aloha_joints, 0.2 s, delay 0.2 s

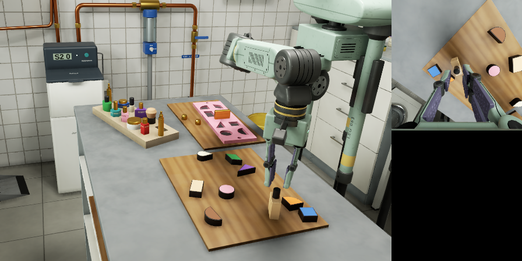R joints -13 112 -89 72 -70 98 41, 596 463 104, 0 0 -100, 72 -70 0, 25. Torso joints 577. Base. Camera 1038 1103 545, -32 -85 -41, -94 33 5
[-0.230, 1.949, -1.547, 1.260, -1.220, 1.706, 0.716, 0.21, 0.577, 0.000, 0.000, 0.000]

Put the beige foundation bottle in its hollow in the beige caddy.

[-0.217, 1.926, -1.560, 1.295, -1.234, 1.676, 0.729, 0.21, 0.577, 0.000, 0.000, 0.000]
